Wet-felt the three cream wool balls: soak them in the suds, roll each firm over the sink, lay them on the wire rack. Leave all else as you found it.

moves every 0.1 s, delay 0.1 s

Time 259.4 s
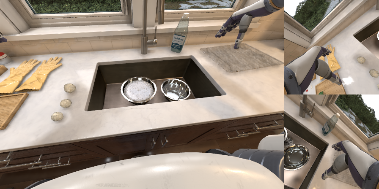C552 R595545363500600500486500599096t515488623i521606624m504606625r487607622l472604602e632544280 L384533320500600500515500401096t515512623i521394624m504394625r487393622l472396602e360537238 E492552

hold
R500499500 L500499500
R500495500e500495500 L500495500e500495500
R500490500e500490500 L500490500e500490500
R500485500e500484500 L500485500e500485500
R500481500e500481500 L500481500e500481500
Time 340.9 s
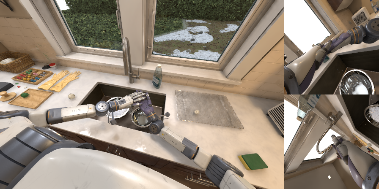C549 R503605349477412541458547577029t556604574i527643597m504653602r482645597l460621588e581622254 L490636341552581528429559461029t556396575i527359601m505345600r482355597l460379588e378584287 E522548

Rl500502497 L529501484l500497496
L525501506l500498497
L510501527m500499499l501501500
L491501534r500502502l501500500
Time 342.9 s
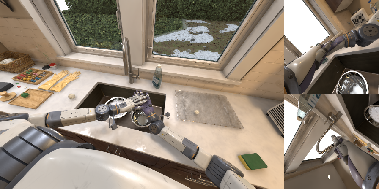C549 R503606349477412541458547577029t556604574i527643597m504653602r482645597l461621588e580622254 L493636336552581529429559461029t556396575i526358599m504347602r481354596l460379588e377586285 E522548

L514502523i500499499r501499498
Rr501500501 L495502534i500499499
L477501528r501499497
L470501510i500499498r500499496
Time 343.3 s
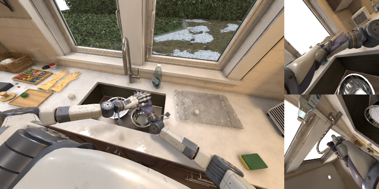C549 R503606349477412541458547577029t556604574i527643597m504653602r482645597l461621588e580622254 L497636344552581528429559461029t556396575i526358599m504346602r483355597l460379588e382587292 E522548

Rr500501498 L477501486r500499497
L493501469i500499498r499500499
Rr500501498 L513502466i500498497r500501502
L526502476i500499498e508504514
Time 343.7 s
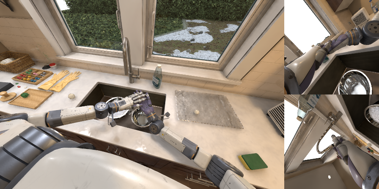C549 R503606349477412541458547577029t556604574i527643597m504653602r482645598l461621588e580622254 L491636338552581528429559461029t556396575i526359600m504345600r482354595l460379588e378586285 E522548

Rr500501497 L527501499i500499499m500502503r500502503
L520501516i500500499m500501501r500503504l500501501
Rr500501497 L510501515i501497496l500498497
Lm500500499r501503503
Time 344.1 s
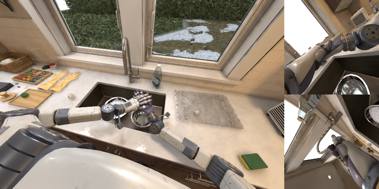C549 R503606349477412541458547577029t556604574i527643597m504653602r483643600l461621588e580622254 L500636338552581529429559461028t556396575i526360601m504347603r482354596l461380589e381588291 E522548

Li500496495m500499499
Rr500502497 L500501499
Li500497495
Rm500501500 L500501501i500497495
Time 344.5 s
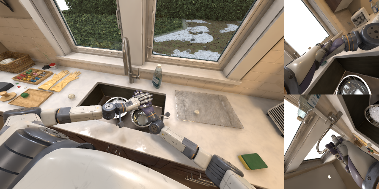C549 R503605349477412541458547577029t556604574i527643597m504653602r483642601l461621588e580622254 L500636339552581529429559461029t556396575i526358599m504346602r482356598l461379588e383588293 E522548

L491501510i500499498r500500501
L480501524i500500499
Rm501500500 L472501519
Rm501499501 L469502502i500497496r501500500
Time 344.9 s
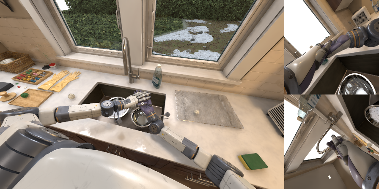C549 R503606349477412541458547577030t556604574i527643597m504655601r483642601l461621588e580622254 L496636345552581529429559462029t556396575i527359601m505346601r482356599l461379588e381587293 E522548

Rr499503495 L482502479i500496495m500501502r500499499
Rr500503495 L500502464i500496495
Rr500501498 L519501468i500496494m499503503l499498497
Rm499500500r500501497 L529502485i500498497m499502502
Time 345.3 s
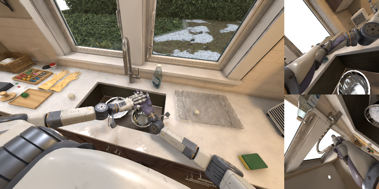C549 R503606349477412541458547577029t556604574i527643597m505653602r482644599l461621588e580622254 L492636337552581529429559462030t556396575i527357598m505345600r482354597l461379588e377586284 E522548

Rr500501496 L524502509i500498497m499502501r501501501
L509502529i500498498r501502502
Rr500502496 L489501533i500498498m501500500r501503503
Rr500501500 L473500525i500498497m500499500
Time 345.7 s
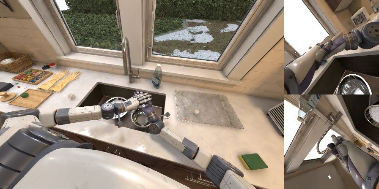C549 R503606349477412541458547577029t556604574i527643597m504654602r482644597l461621588e580622253 L498636342552581528429559461029t556396575i527356597m504347602r482355597l460379588e381589291 E522548

L471501503i500499498
L480502480r500499499
L500502466
Rm500499500 L519501465m500502502
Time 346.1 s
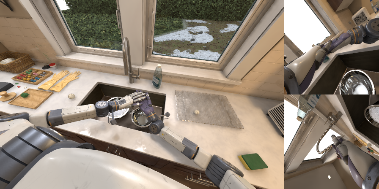C549 R503606349477412541458547577029t556604574i527643597m504654602r482646596l460621588e580622254 L490636341552581528429559461030t556396575i527357598m504345600r482356598l460379588e378587285 E522548

L528501483i500498498m500503503
Rl500499500 L526501507
Rm500501500 L511501526i500498497r501502503
Rm500501500l500502497 L491501535m500499499
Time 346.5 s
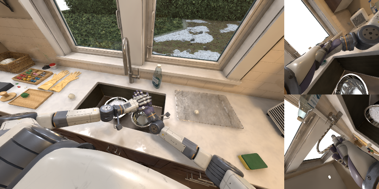C549 R503605349477412541458547577029t556604574i527643597m504653602r482645598l461620589e580622254 L499636338552581529429559461030t556396575i527356596m504348603r482354595l460379588e380590288 E522548

Rl499504495 L475501525i500501500r501502503
L469501506i500501501
L479502482r500500499
Rm500499501 L497501465
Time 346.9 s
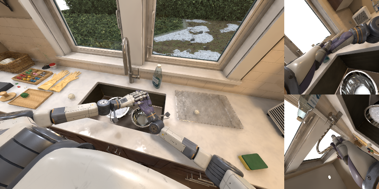C549 R503606349477412541458547577030t556604574i527643597m504654601r482645597l461620589e580622254 L490636345552581528429559461031t556396575i527356596m505345600r483356598l460379588e379587288 E522548

L517501466i500501501m500502503
L529501480l500498497
Rl500503496 L526501504m500503503r500501501l501501500
Rl500502497 L514501526r501502503l500498497
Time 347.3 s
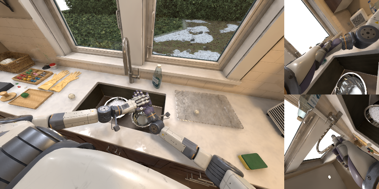C549 R503605349477412541458547577029t556604574i527643597m504653602r482645598l460621588e580622254 L497636335552581529429559461030t556396575i527357597m504346602r482354595l460379588e379589285 E522548

L493501534m500500499
L475500529
L470501507
L477501483
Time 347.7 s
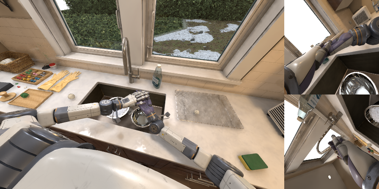C549 R503606349477412541458547577030t556604574i527643597m504654602r482645598l461620588e580622254 L493636346552581528429559461030t556396575i527357597m505346601r483356598l461380588e381588290 E522548

L496501467m499501502r500499499
L515501464
Rl500502496 L527501479
L529501501m500502503r500501501l500498496e515508525
